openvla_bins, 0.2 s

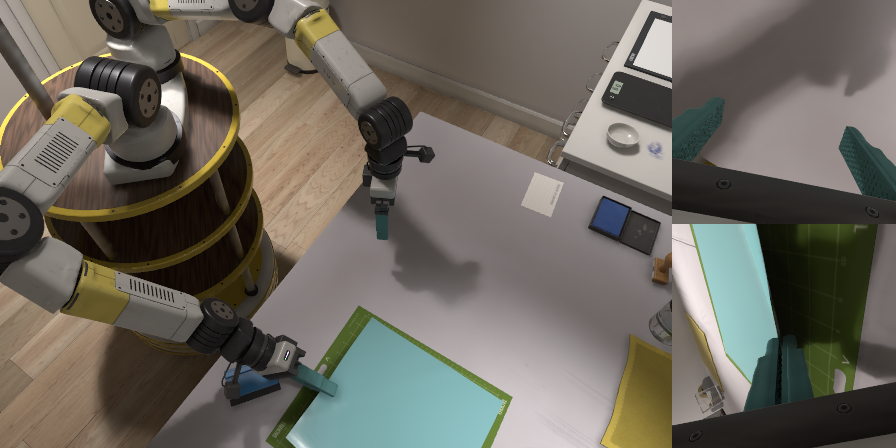R -14 316 905, 78 53 32, -54 33 78, 2. L 111 -26 1047, 9 59 80, -18 80 -57, 110. Camera 1699, -1 -57 -82

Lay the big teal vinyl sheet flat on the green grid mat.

128 128 128 128 128 128 36 128 128 128 128 128 128 255
